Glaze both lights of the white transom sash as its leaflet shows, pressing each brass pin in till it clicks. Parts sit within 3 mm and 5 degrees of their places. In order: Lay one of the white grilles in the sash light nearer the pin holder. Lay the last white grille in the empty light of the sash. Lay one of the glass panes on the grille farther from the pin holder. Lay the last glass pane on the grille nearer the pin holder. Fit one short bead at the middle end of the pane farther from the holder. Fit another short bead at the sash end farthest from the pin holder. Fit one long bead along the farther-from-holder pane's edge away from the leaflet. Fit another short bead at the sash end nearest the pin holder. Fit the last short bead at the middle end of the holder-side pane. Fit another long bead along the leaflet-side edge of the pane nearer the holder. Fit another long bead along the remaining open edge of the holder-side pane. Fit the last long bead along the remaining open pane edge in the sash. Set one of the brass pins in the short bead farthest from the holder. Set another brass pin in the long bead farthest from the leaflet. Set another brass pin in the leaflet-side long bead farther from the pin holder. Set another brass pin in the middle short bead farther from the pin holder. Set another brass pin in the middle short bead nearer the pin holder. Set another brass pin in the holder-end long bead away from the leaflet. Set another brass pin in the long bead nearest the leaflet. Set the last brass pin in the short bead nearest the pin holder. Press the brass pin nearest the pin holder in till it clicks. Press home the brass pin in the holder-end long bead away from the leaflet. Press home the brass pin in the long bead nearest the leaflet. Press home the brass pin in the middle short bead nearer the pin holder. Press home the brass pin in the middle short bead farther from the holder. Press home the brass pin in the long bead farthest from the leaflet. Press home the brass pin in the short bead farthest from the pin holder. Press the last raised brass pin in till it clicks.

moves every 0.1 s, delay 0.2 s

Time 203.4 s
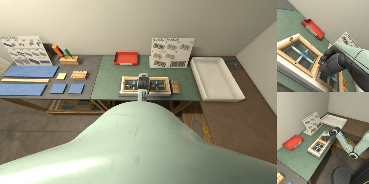C562 R500667358510599506501494600001t519547649i531568650m508565650r487551569e499663256 E500562

R470511497499500502500
R485509499
R495503500
R499500500500499501500t501506498
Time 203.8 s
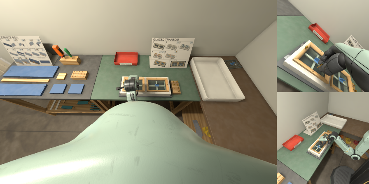C562 R489671357509599505502495600001t519547649i531568650m508565650r487551569e498663253 E500562

R500500500t501505499m500499500r500499501
Rr500499502
R501501496i499496499
R501502492499500500500
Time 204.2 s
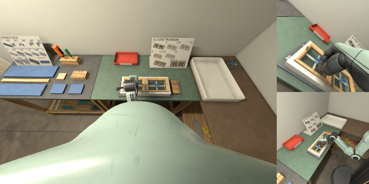C562 R488671357508600505501495600001t519546649i531568650m508565650r487550570e498663253 E500562

R501504492
R501505494499500499500
R500507496
R500507499
